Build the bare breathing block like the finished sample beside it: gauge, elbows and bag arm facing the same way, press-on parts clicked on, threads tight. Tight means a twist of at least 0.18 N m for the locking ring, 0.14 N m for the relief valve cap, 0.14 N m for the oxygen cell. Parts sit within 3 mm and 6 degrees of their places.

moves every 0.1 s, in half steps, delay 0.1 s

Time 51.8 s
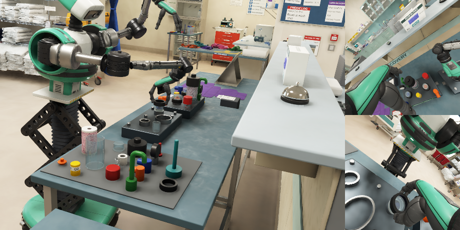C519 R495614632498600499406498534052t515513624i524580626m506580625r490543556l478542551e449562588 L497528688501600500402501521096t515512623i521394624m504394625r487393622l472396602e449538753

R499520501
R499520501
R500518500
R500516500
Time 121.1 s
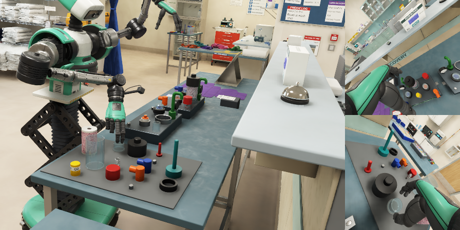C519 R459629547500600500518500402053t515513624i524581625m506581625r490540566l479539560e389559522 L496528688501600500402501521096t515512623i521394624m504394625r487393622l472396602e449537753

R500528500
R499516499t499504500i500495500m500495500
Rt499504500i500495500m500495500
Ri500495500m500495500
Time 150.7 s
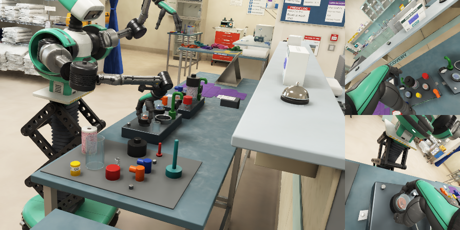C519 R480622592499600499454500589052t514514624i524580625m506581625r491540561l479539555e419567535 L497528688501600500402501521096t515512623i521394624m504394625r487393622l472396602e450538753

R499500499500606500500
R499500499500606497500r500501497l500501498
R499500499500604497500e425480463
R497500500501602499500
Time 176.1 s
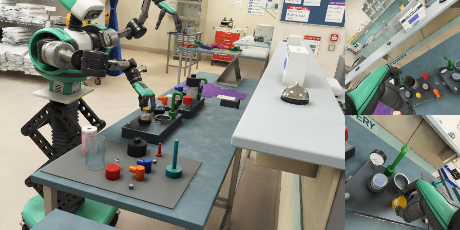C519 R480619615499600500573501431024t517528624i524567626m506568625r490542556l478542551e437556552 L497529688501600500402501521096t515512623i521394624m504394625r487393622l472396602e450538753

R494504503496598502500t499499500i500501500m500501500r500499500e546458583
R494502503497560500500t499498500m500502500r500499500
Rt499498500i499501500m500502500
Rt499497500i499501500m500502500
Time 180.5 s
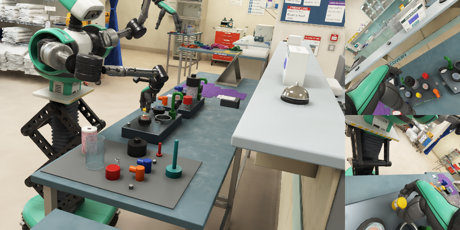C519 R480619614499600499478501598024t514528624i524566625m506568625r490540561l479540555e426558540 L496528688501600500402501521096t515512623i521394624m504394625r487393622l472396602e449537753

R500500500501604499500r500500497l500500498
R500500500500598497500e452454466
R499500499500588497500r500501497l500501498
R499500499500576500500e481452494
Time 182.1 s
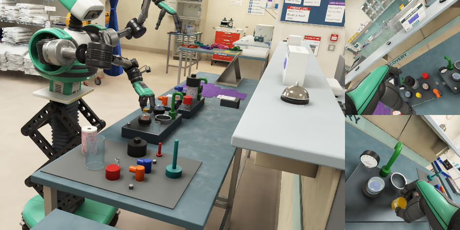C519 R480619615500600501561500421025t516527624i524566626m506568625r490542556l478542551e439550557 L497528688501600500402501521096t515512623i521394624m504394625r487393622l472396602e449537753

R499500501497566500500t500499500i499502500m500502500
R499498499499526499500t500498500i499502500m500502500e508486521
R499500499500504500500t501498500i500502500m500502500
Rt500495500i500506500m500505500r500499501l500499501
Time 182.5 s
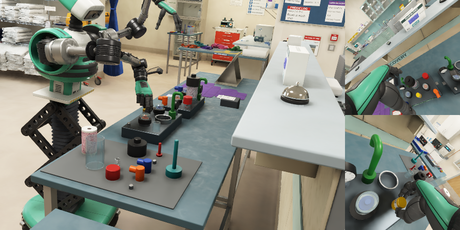C519 R480619616500600499535499406030t516525624i524569626m506571625r490542556l478542551e443546564 L497528688501600500402501521096t515512623i521394624m504394625r487393622l472396602e449537753

Rt500494500i500507500r500497503l500498504
Ri500505500r500498506l500499503
Rt499497500l501499506
R500498500500498500500t499498500
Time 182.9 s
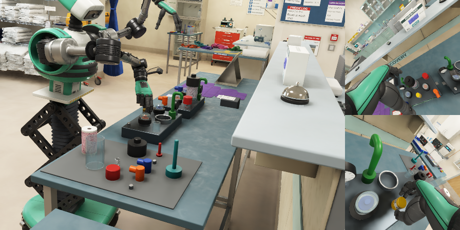C519 R480619616500600500535499406041t516519624i524575626m506575625r490540561l478540555e443546564 L497528688501600500402501521096t515512623i521394624m504394625r487393622l472396602e449537753

R499498499500464500500r500500502l501499504
R499500499500422500500r500500502l500500502e473474456
R497500497500396500500r500500502
R497498497500390500500r500500502l500500501e445476421
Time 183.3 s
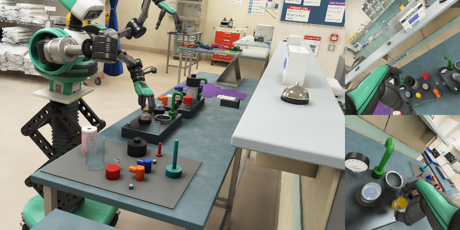C519 R480619615500600499573499431042t515518624i524575626m506575625r490540564l479539559e438542556 L497528688501600500402501521096t515512623i521394624m504394625r487393622l472396602e449537753

R496500499501390501500r500500502
R497500500501390501500e428490419
R499498499503390500500
R499498499501390499500e428490439
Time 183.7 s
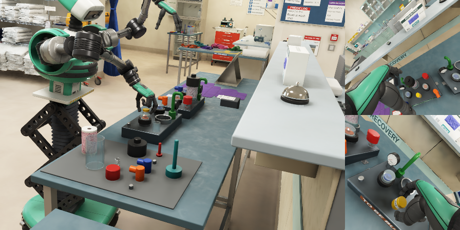C519 R480619615499600499600501503042t515518624i524575626m506575625r490540566l479539560e424540540 L497528688501600500402501521096t515512623i521394624m504394625r487393622l472396602e449537753

R499498499501402499500
R501498499503420500500e470476486
R501500499501430501500
R504498498501436501500
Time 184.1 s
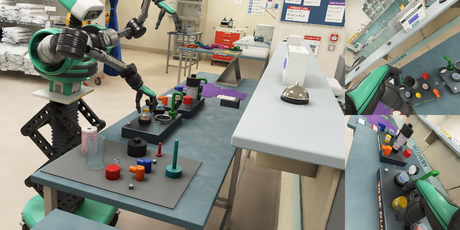C519 R479619615500600499579501561042t515518624i524575626m506575625r490540566l479539560e417536536 L496528688501600500402501521096t515512623i521394624m504394625r487393622l472396602e449537753

R504498498501438499500e497520492
R504496498501438499500e499558480
R500500497500436500500e504578484
R500500500500424500500e515588495
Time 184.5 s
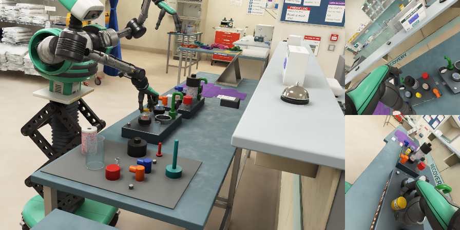C519 R480619614500600499546501589042t515518624i524575626m506575625r490540566l479539560e417545534 L497528688501600500402501521096t515512623i521394624m504394625r487393622l472396602e449537753

R500500500500408500500
R500502500501396501500
R504494501503392500500e561524551
R501500501500390500500
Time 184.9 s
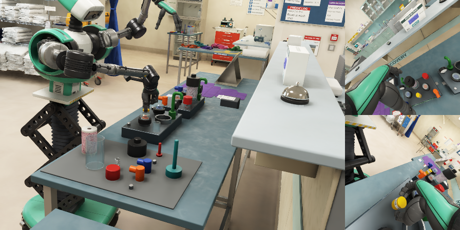C519 R480619614500600500478500598042t515518624i524575626m506575625r490540566l479539560e426556539 L497528688501600500402501521096t515512623i521394624m504394625r487393622l472396602e449537753

R501500501499388499500t500501500i500498500m500499500
R500500500499388499500t500507500i500494500m500493500e567504584
R501500501497388500500t500511500i500494500m500489500
R503498500497388500500i500494500m500495500e551490586
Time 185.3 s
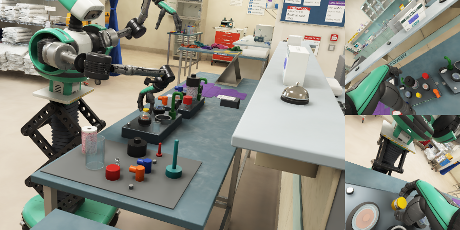C519 R480619615500600501415499553031t515524624i524571626m506569626r490540566l479539560e439558555 L497528688501600500402501521096t515512623i521394624m504394625r487393622l472396602e449537753

R501500501497390500500t500504500i500494500m500495500
R503498500497422500500t500503499i499497499m500497499
Rt500510497i499494498m500493497r500501498l500500498
R500500497497524497500t500518494i498491497m499491496r500500497l501500497e495494487
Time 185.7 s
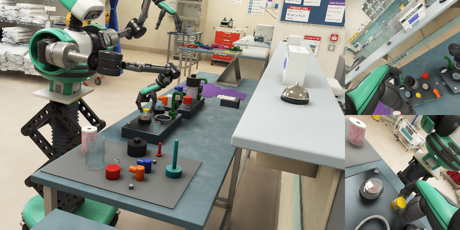C519 R480619615498600501400498501026t516526624i524568625m506567626r490540565l479539559e444558566 L497528688501600500402501521096t515512623i521394624m504394625r487393622l472396602e449537753

R500500497497572497500t500515496i499493498m500492497
R500500497499602499500t500512497i499494499m500494498r500500497l501501497e463502431
R498500496500610500500t501513497m500493498r500500497
R497500497500612500500t502515496i499493498m500492497l500500498e443498414
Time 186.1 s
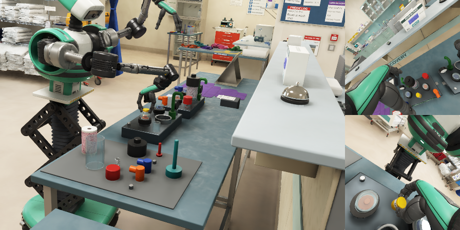C519 R480619615499600500420500559025t514527624i524567625m506567625r490540562l479540556e438558554 L497528688501600500402501521096t515512623i521394624m504394625r487393622l472396602e449537753

R499500499499612499500t503517495i499492497m499490496r500500497l500500498
R499500499499610499500i499492498l500500498e430488422
R499500499501610499500r500501497l500501498
R499500499501604499500l500501498e433472443
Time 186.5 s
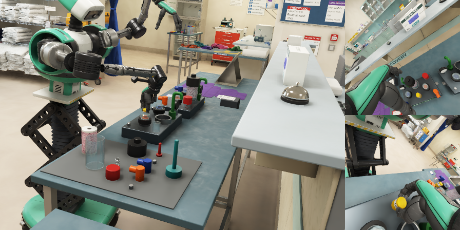C519 R480620615499600499485501599024t514527624i524567625m506567625r490540559l479540553e425556539 L497528688501600500402501521096t515512623i521394624m504394625r487393622l472396602e449537753

R497500500501596499500
R497500500499588499500r500501499l500501498e461450475
R497500500499580499500
R497500500499572499500e486446501
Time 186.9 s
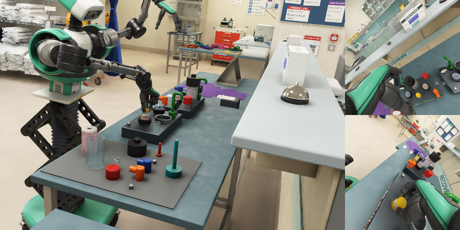C519 R480620615499600499548501588024t514527624i524567625m506567625r490541557l478541551e417548533 L497529688501600500402501521096t515512623i521394624m504394625r487393622l472396602e450538753

R497500500500568497500r499501499
R496500499499568499500e502466510
R497500500500570500500
R499500501500574500500
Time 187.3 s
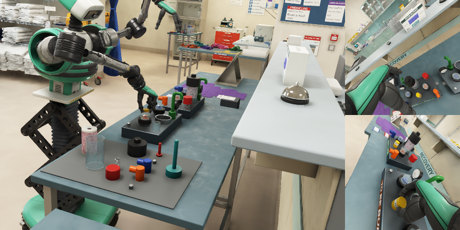C519 R480620615500600500584500555024t514528624i524567625m506567625r490542556l478542551e416541534 L496529688501600500402501521096t515512623i521394624m504394625r487393622l472396602e449538753

R499500501499588499500
R499500501499602499500e555512540
R499500501499610499500e572504561
R500500503497610500500
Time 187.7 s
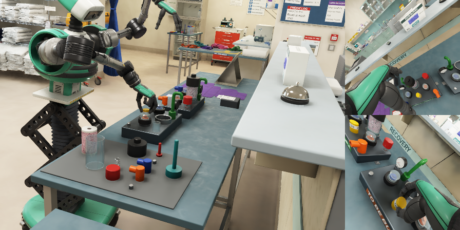C519 R480619615500600501599500489024t515528624i524567625m506567625r490542556l478542551e426543541 L496528688501600500402501521096t515512623i521394624m504394625r487393622l472396602e449537753

R500500503497610500500e575508583
R501500501497610500500t502513497i499493498m500492498r500501500
R501500501497610500500t501505499i499497499m500497499e557524580
R499500501499606501500t501500500i500501500m500501500r500499500e545510577
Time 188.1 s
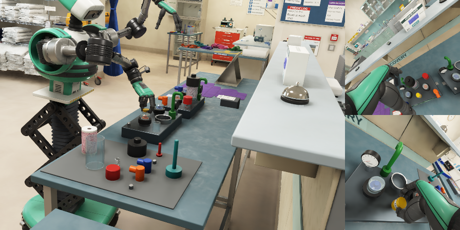C519 R480620615501600501563500422025t514527624i524567625m506567625r490543556l478542551e439547557 L496528688501600500402501521096t515512623i521394624m504394625r487393622l472396602e449537753

R499500501499572501500t500499500i500502500m500502500r500499500
Ri500502500m500502500e511492526
R499500499499506501500t500498500i500502500m500502500
R497498500t500495500i500506500m500505500r500500501l500500501
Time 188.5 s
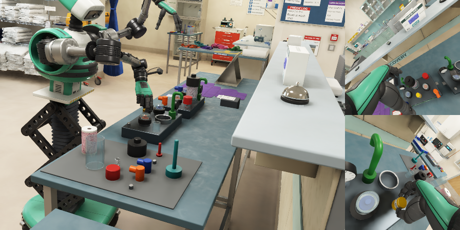C519 R480620616500600500535500406029t514525624i524569625m506570625r490542556l478542551e443546564 L497528688501600500402501521096t515512623i521394624m504394625r487393622l472396602e449537753

Rt501494500i500506500m500506500r500500503l500499503
Rt501494500m500504500r500499504l501497504
Rr500499507l501498505
R501498499500494500500l500499503
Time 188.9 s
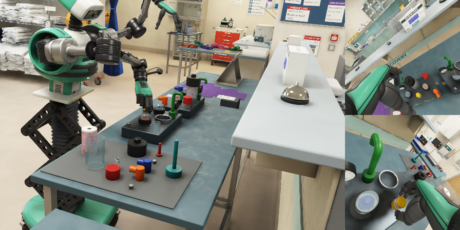C519 R480620616500600500535500406041t515519624i524575625m506575625r490541561l479539555e443546564 L497528688501600500402501521096t515512623i521394624m504394625r487393622l472396602e449537753

R500500497500460500500m501500500r500499504l500500502
R499500499500420500500r500500502l500500502e471474452
R497498500500396500500r500500502l501499502
R496498499500390500500l501500502e445478421
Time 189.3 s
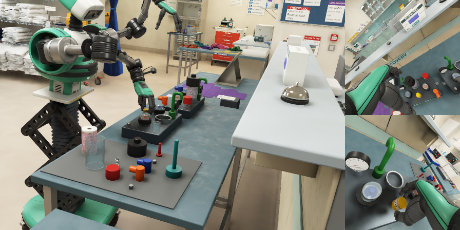C519 R480620616500600500574500432042t515519624i524575625m507575625r490540565l478539558e438542556 L497528688501600500402501521096t515512623i521394624m504394625r487393622l472396602e449537753

R496500499500390500500l501500502e436486419
R499500499503390500500e426490418
R499498499503388500500l500500501
R497498497503390500500e428496439
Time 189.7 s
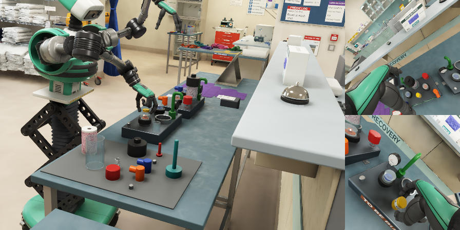C519 R480620615500600499600500505042t515518624i524575625m507575625r490540566l479539559e424540540 L497528688501600500402501521096t515512623i521394624m504394625r487393622l472396602e449537753

R497500497500404500500
R501498499501422499500e471472487
R501500499501432501500
R504498498501436501500
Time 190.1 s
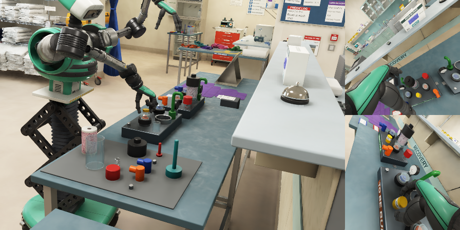C519 R479620615500600499579501561042t515518624i524575625m507575625r490540566l479539560e417536536 L496529688501600500402501521096t515512623i521394624m504394625r487393622l472396602e449537753

R506496500501438499500e498518493
R503500500501440499500e499558480
R500500497500438500500e501582479
R500500497500424500500e514588494
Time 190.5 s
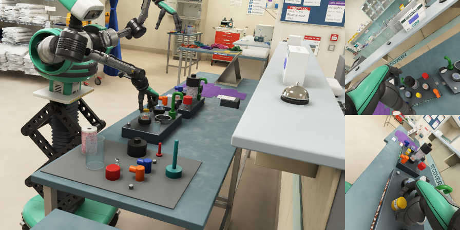C519 R480620615500600499546501589042t515518624i524575625m507575625r490540566l479539560e417545534 L496528688501600500402501521096t515512623i521394624m504394625r487393622l472396602e449538753

R501500499501408501500
R503496500501398501500
R499502501500392500500e563530553
R500500503501390499500
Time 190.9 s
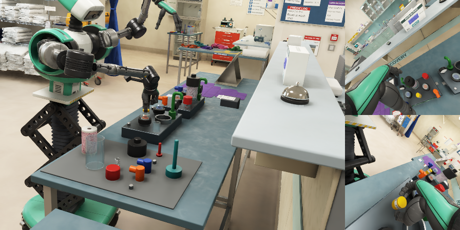C519 R480620614500600499478501598042t515518624i524575625m507575625r490540566l479539560e426556540 L496528688501600500402501521096t515512623i521394624m504394625r487393622l472396602e449537753

R501498501500388500500i500499500m500499500e569510575
R503500500500388500500t500506500i500493500m500493500
R503500500499388499500t500511500i500489500m500489500e560496585
R501500501499390499500t500504500i499498500m500498500
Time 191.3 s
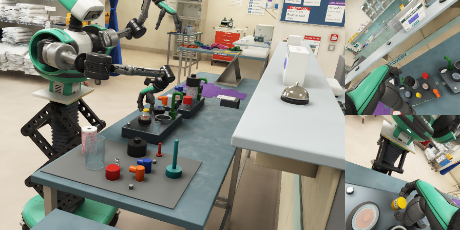C519 R480620615500600501415499553031t515523624i524570625m507569625r490540566l479539560e439558555 L497528688501600500402501521096t515512623i521394624m504394625r487393622l472396602e449537753

R501498501496390499500t501511498i499496499m499496498r500500497l500501498e541488582
R500500500496422499500t501515496i499493498m499493497l501500497
Rt501518495i499491498r500500497
R500500497499524499500t500518495i499491498m500492498r500500497l501501497
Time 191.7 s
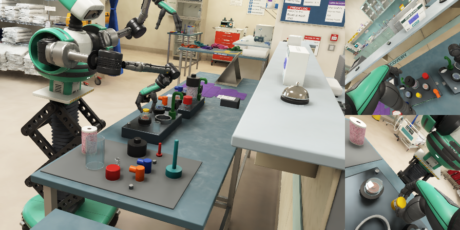C519 R480620615500600500400500502025t516527624i524568625m506567624r490540563l479539557e444557566 L497528688501600500402501521096t515512623i521394624m504394625r487393622l472396602e449537753

R500500497499572499500i499491498m500492498r500500497l501501497e480504454
R497500497500602500500
R497500497500610500500r500500497l500500498e454500420
R499500499500612500500t502518495l500500498
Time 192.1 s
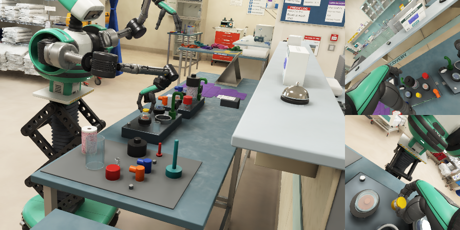C519 R480620615500600500419500559024t515527624i524567625m506567625r490540560l479540554e438558554 L497528688501600500402501521096t515512623i521394624m504394625r487393622l472396602e449537753

R499500499500612500500e436492419
R497500497500612500500m500491497r500501498l500501498
R496502499500610500500e428480431
R497502500501604499500
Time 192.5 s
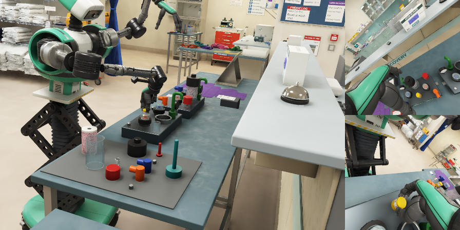C519 R480620614499600499485501599024t515528624i524567625m506567625r490541558l479541552e425556539 L497528688501600500402501521096t515512623i521394624m504394625r487393622l472396602e449537753

R497500500501596499500r500501499l500501499e447464460
R497500500499590499500e461450475
R497502500499582499500
R497500500500572500500t503518495r499501499
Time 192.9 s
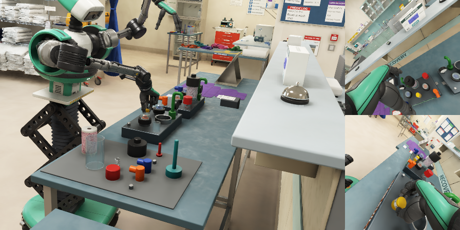C519 R480620615500600499548501588024t515528624i524567625m506567625r490542557l478542551e417547533 L497528688501600500402501521096t515512623i521394624m504394625r487393622l472396602e450538753

R496500502501568499500e490482496 Le500498500
R496502502500572500500
R496502502499576499500
R497500503499580499500
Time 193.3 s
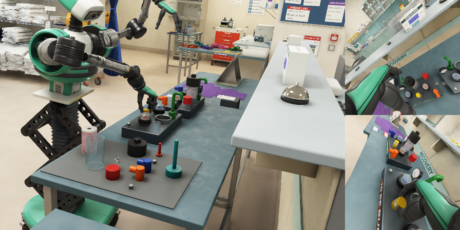C519 R480620615500600500585500553024t515528624i524567625m506568625r490542556l478542551e416545533 L497528688501600500402501521096t515512623i521394624m504394625r487393622l472396602e449538753

R497500503499590499500
R499500504500602500500
R500500503500610500500e573508562
R500500503499612499500
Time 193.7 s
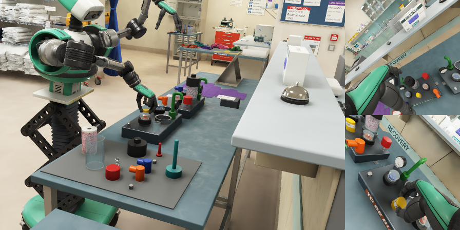C519 R480620615500600501599500486024t515528624i524567625m506568625r490542556l478542551e426548541 L497528688501600500402501521096t515512623i521394624m504394625r487393622l472396602e449537753

R500500503497612500500e577512588
R502500504497610500500
R500502503499610501500e557508586
R500502500499600501500t506518495e544480582
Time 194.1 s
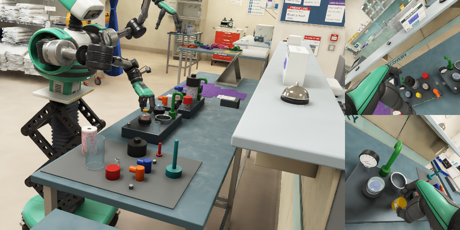C519 R480620616501600501560500420024t511528624i524566625m506568625r490542556l478542551e440551557 L497528688501600500402501521096t515512623i521394624m504394625r487393622l472396602e449537753

R497500500497564500500t509518495
Re509484525
Rt512517495i498492498m499489496
hold
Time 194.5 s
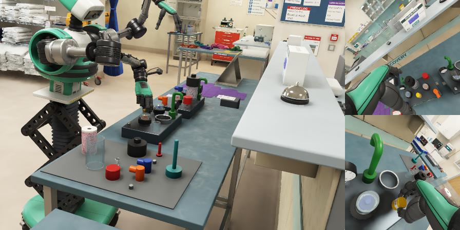C519 R480620616501600500535499406024t511528624i525566625m506568625r490542556l478542551e443547564 L497528688501600500402501521096t515512623i521394624m504394625r487393622l472396602e449537753

hold
hold
Rt511517495i497490497
hold
hold
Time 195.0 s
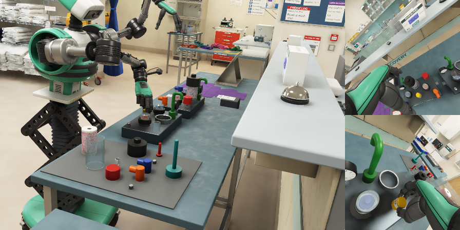C519 R480620616501600500536499407024t513528624i524567625m506568625r490542556l478542551e443547564 L497528688501600500402501521096t515512623i521394624m504394625r487393622l472396602e449537753

R500500500t508512497i498493498m500493498
Rt502504499i500498499m500498499e500490503
Rt499500500i500501500m500501500e500482506
R500500500500500500500t499499500i500501500m500502500
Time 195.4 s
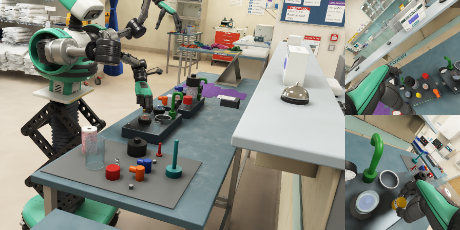C519 R480620616501600500536499407025t514527624i524567625m506568625r490542556l478542551e443545565 L497528688501600500402501521096t515512623i521394624m504394625r487393622l472396602e449537753

Rt500498500i500502500m500502500
R499498499500498500500t500498500i500502500m500502500e499490501
Rt501493500i500506500m500506500r500499502l500499501
R500492500500498500500t501493500i500506500r500499504l500498504
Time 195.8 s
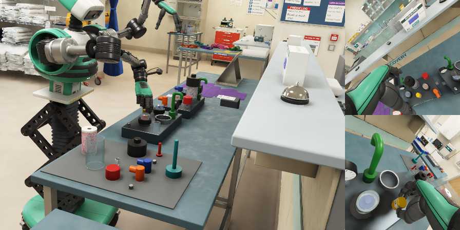C519 R480620616501600500537499407030t513525624i524570625m506571625r490542556l478542551e443543565 L497528688501600500402501521096t515512623i521394624m504394625r487393622l472396602e449537753

R499476501t502494500m500503500l501497504
R500458497500498500500m500501500r500499506l501499505
R506448479500492500500
R512448454500486500500r500499505l500500503
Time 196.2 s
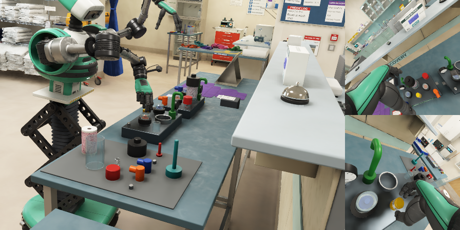C519 R480614615501600500538499408042t515519624i524575625m506576625r490541562l479539556e441540562 L497528688501600500402501521096t515512623i521394624m504394625r487393622l472396602e449537753

R518458427500480500500r500500502
R525468406500478500500t500503500i499498500m500497500r500500502l500500503e440482420
R527480394500476500500t500507500i499492500m500495500e432490418
R527486391500476500500t500506500i500495500m500495500e426498421
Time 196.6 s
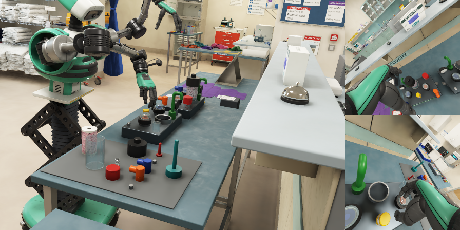C519 R484606599501600500551500414040t515520624i524574625m506574625r490540565l478539559e429536547 L497528688501600500402501521096t515512623i521394624m504394625r487393622l472396602e449537753

R527494391499476501500i500495500m500495500e426504429
R528496390500476500500t500503500i500496500m500495500e424512435
R528500390500474500500m500495500e426514445
R527504391499474499500t500503500m500497500
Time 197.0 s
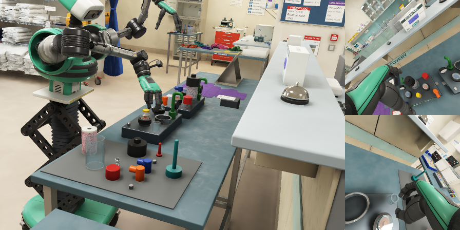C519 R490605576500600500565500424027t515525624i524567625m506568625r490540566l478539560e413538533 L497528688501600500402501521096t515512623i521394624m504394625r487393622l472396602e449538753

R528510393499476499500t500501500l501500499
R528514393499476499500t501508498i500496499m500496498r500500498l501500498
R526526399500476500500t500499500i500499500m500499500r500500501l501500500
R523536407500478500500t501506499i500497499m500496499r500500499l500500499e467522483
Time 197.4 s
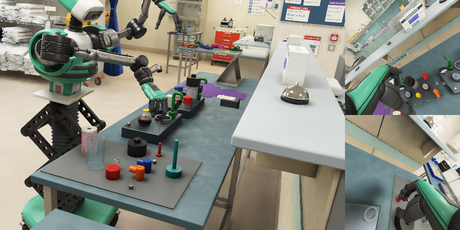C519 R496607553500600500578500437019t515530623i524564625m506564624r490540565l479539559e402544526 L497528688501600500402501521096t515512623i521394624m504394625r487393622l472396602e450538753

R519548430499480499500t499497501i500502500m500502501r500500501l500500501e478516488
R512552454499484499500
R505548480500488500500i500502501
R501534493
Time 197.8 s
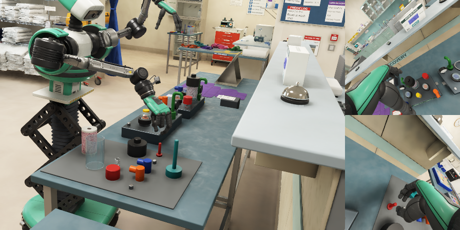C519 R499617540499600499586500448021t515529624i524565625m506565625r490540566l479539560e400548525 L496528688501600500402501521096t515512623i521394624m504394625r487393622l472396602e449537753

R500516500
hold
hold
hold
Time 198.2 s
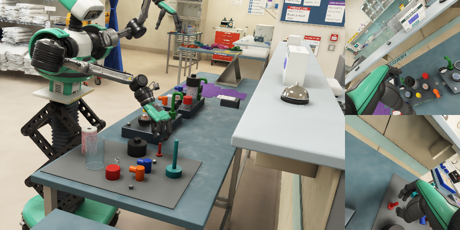C519 R499620540500600499586500450023t515528624i524565625m506565625r490540566l479539560e400548525 L496528688501600500402501521096t515512623i521394624m504394625r487393622l472396602e449537753

R500500500
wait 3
R500514500
R500530500t500502500i500497500m500497500
R500534500500498500500t500504500i500495500m500495500
